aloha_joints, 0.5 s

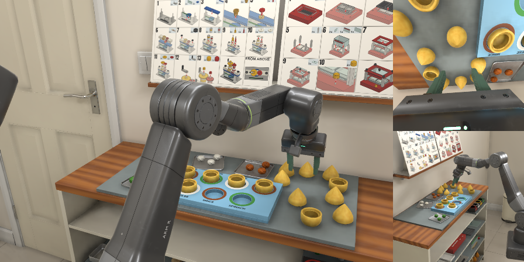R joints 29 42 50 6 69 -18, 638 -363 920, 34 -7 -94, 20 98 0, 58. Torso joints 266. Base. Camera -307 -278 1385, 91 22 -35, 22 -98 -4
[0.498, 0.727, 0.879, 0.109, 1.200, -0.316, 0.52, 0.266, 0.000, 0.000, 0.000]

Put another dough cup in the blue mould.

[0.608, 0.929, 0.569, 0.148, 1.296, -0.412, 0.52, 0.266, 0.000, 0.000, 0.000]
